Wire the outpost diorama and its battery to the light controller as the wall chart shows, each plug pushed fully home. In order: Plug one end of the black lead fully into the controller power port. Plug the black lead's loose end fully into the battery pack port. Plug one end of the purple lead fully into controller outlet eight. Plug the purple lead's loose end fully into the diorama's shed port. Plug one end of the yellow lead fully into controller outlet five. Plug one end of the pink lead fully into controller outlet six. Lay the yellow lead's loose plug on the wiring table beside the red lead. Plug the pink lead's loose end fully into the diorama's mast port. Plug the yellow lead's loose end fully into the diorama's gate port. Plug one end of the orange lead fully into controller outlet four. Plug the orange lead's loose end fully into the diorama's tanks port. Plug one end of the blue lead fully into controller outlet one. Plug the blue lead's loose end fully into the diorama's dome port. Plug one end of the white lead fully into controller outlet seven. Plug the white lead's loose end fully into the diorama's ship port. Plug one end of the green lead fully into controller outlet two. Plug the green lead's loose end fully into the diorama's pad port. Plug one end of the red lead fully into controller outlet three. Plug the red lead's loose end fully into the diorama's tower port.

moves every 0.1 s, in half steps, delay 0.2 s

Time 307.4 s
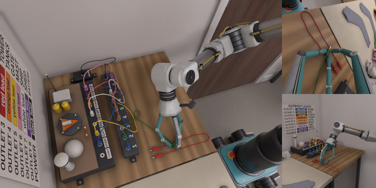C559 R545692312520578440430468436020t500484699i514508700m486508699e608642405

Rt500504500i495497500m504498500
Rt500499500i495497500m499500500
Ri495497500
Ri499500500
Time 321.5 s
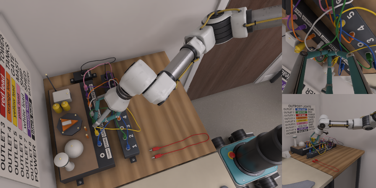C559 R469677330448585487550518415002t500490699i499500696m491507699e579618396

R501490497506502501500t500495501i514508504m495500500
R498480494511502502500t500495501m495500500
R494474492514502503500t500498500i504502500
R497474492516502502500i501500500
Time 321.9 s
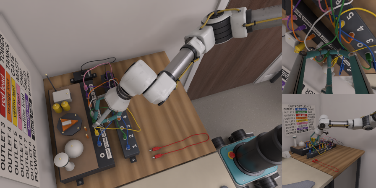C559 R469677330448585488550518415010t500487699i507505699m489508699e579618396

R499482496m501500500
R501488497506502501500
hold
Rt500503500i497499500m502499500
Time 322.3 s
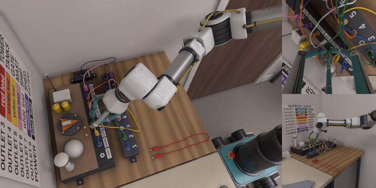C559 R468673330447585496549526417019t500484700i514508700m485508699e577616392

Rt500505500i495497500m504498500
Rt500505500
Rt500505500i495497500m504498500
Rt500505500i495497500m504498500
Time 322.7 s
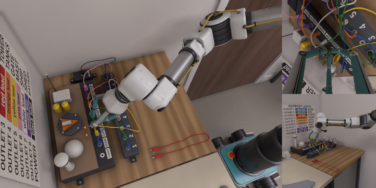C559 R468673330447585497548527416014t500487700i511507700m488507699e577616391

Rt500505500i495497500m504498500
Rt500501500i499499500m499500500
Rt500506498i493496497m506496498
R503500498t500509497i490494496m510494496
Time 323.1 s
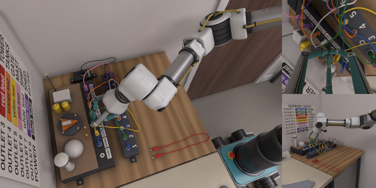C559 R468673330447585497548527416004t500492700i506504700m492505700e577616391

R504504499t500508497
R504510499
R506516498
R507520500
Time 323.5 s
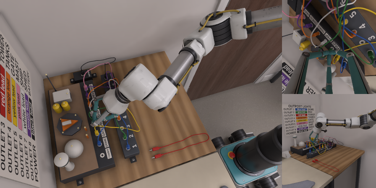C559 R468673330447585497548527416000t500495699i503502699m494504699e577616391

R510524501
R508526502
R508528502
R508530502
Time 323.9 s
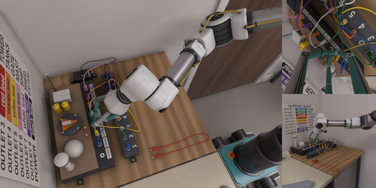C559 R469674330446584496548527416000t500493699i502502699m493503699e577617392

R506524501
hold
hold
R504510499t500507498i495496497m508497497
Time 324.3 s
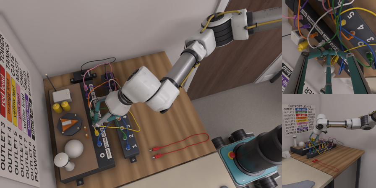C559 R469675330445584496547527416000t500493699i502502699m493502699e578618392

R504500499t500500499i502500499m502501499
R510486501t500494500i510505500m496505500
R520472501t500491501i512506501m493506501
R533446502t500491501m492505501
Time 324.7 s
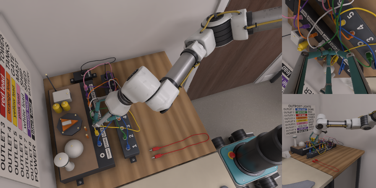C559 R470675330446584497548527416000t500492699i503502699m493502698e578618392

R543428500t500496501m496502501
R546426501498502501500t500499500
R545434499494508502500
R544458495481524503500
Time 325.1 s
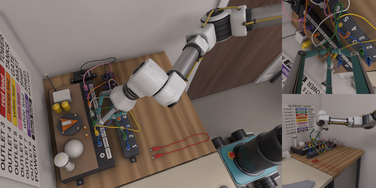C559 R475666330447584497548527416020t500483700i514508700m486508699e578616396

R546480486466540506500
R556496480446560509500
R565500476433574511500
R575500472422584509500
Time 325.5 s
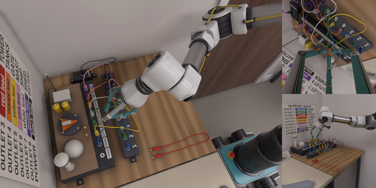C559 R482659329444583495536518409020t500483700i514508700m486508700e581618401

R578500472414588504500
R578500470411588499500
R577500471412586494500
R577498471413584488500
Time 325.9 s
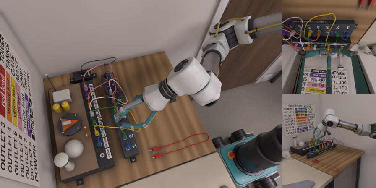C559 R495659323435575486482467407020t500483700i514508700m486508700e593633401

R577500471412584484500
R575498469415584480500
R575498469416584474500e594564392
R574496470420584469500
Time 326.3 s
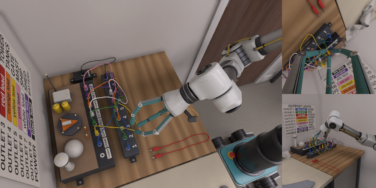C559 R508659318432571481440431459020t500483700i514508700m486508700e610650390

R574500470422584466500
R569518471429580466500
R562538473437572467500
R547566481453556473500
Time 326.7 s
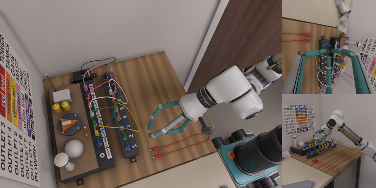C559 R522659312436574479424442530020t500483700i514508700m486508700e627660369

R532588486469540482500e577508463
R519602492484522491500e562508500
R509600496
R504578499499502498500
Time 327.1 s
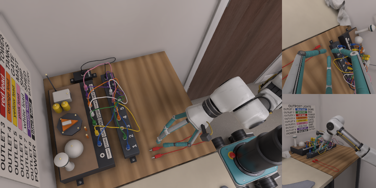C559 R530672309440577478433467567020t500483700i514508700m486508700e644663353

R503552501
R502526499
hold
hold
